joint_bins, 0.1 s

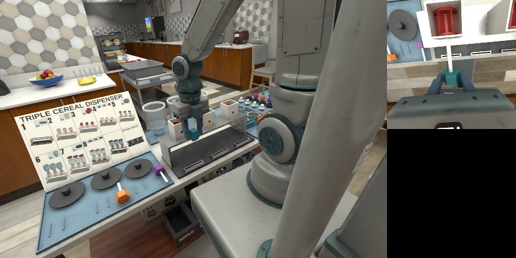R joints 3 0 27 141 0 40 19, 322 119 185, -1 0 -100, 9 -100 0, 42. Torso joints 527. Base. Camera -144 337 502, 78 -37 -50, -46 -88 -7

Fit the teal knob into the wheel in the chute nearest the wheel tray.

128 130 128 128 127 126 129 81 128 128 128 128
